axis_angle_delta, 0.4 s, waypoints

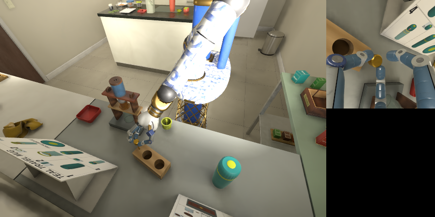R 551 -112 134, 55 -40 -74, -21 -92 34, 26, tips 0 -23 145, 17 10 144, -18 10 144. Base. Camera 799 148 679, -62 -29 -73, -37 93 -5

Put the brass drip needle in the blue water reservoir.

position: 0.0 0.0 0.0; rotation: 0.35 -0.05 0.94 0.1; gripper: 4.2; thumb: 0.0 -0.6 0.3; index: 0.7 0.4 0.3; middle: -0.8 0.4 0.3
base: 0.0 0.0 0.0
